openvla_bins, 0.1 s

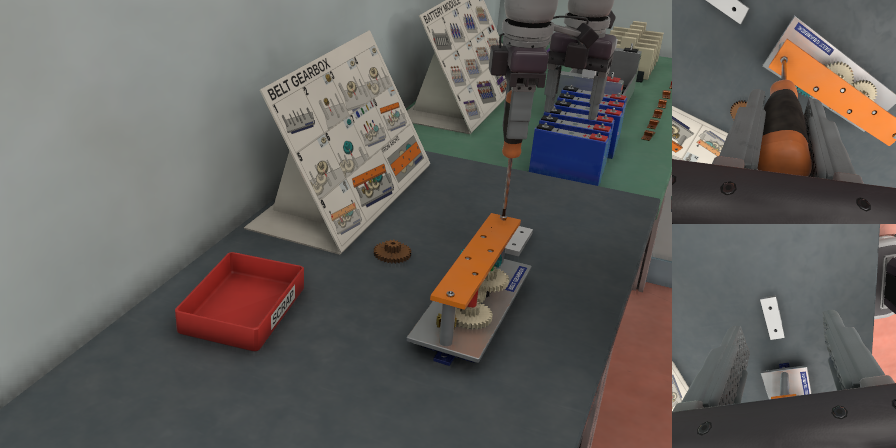R 393 -196 1358, -3 88 48, 89 24 -38, 62. L 263 -145 1191, -2 88 47, -5 47 -88, 32. Base. Camera 1541, 2 -88 -47

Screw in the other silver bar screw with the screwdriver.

128 128 128 128 128 128 168 128 128 128 129 167 150 59 128 128 128
